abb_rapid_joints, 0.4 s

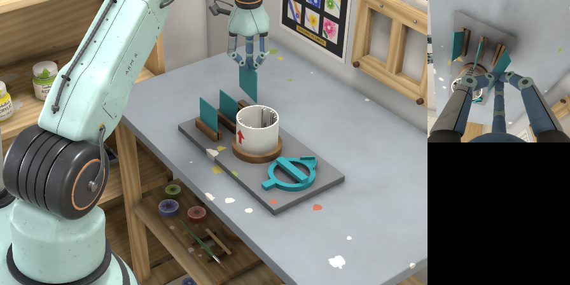R joints -30 41 67 -5 65 38, 529 312 981, 1 0 -100, 100 -10 1, 0, tips 0 -8 146, 5 4 146, -5 4 146. Torso joints 277. Base. Camera -234 -822 1762, 41 70 -59, 85 -52 -2
MoveAbsJ [-30.3,41.5,66.6,-4.6,64.8,37.7], vmax, fine, tool0;
g_MoveTo 0.0;
Set_thumb [0.0,-8.4,146.1];
Set_index [4.9,4.3,145.9];
Set_middle [-5.4,4.4,145.6];
Set_torso [276.6];
Set_base [0.0,0.0,0.0];

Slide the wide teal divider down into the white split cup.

MoveAbsJ [-29.4,36.0,68.9,-4.3,68.0,67.7], vmax, fine, tool0;
g_MoveTo 28.7;
Set_thumb [0.0,16.5,130.1];
Set_index [-20.2,-14.8,121.9];
Set_middle [22.4,-13.3,120.7];
Set_base [-0.1,0.0,0.0];
